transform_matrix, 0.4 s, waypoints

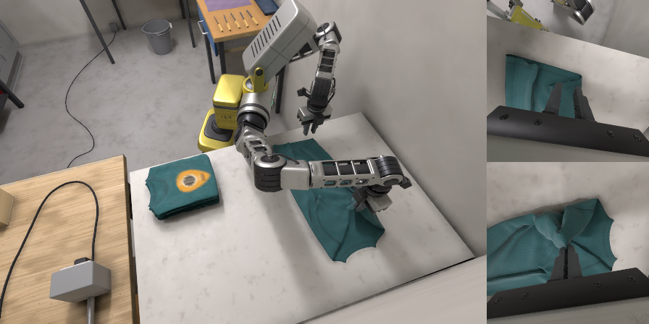R 438 -416 88, 1 0 -100, 50 -87 0, 3. L 272 -117 77, 0 -1 -100, 88 47 -1, 22. Base. Camera 165 -817 856, -13 55 -83, 98 18 -3
right matrix: 0.869 0.496 0.007 0.438 0.496 -0.869 0.001 -0.416 0.007 0.003 -1.000 0.088; gripper: 0.003
left matrix: -0.470 0.882 -0.004 0.272 0.882 0.470 -0.005 -0.117 -0.003 -0.006 -1.000 0.077; gripper: 0.022
base: 0.000 0.000 0.000

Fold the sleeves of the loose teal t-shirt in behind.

right matrix: 0.869 0.495 0.005 0.419 0.495 -0.869 0.001 -0.426 0.005 0.002 -1.000 0.082; gripper: 0.004
left matrix: -0.471 0.882 -0.005 0.272 0.882 0.471 -0.005 -0.117 -0.002 -0.007 -1.000 0.077
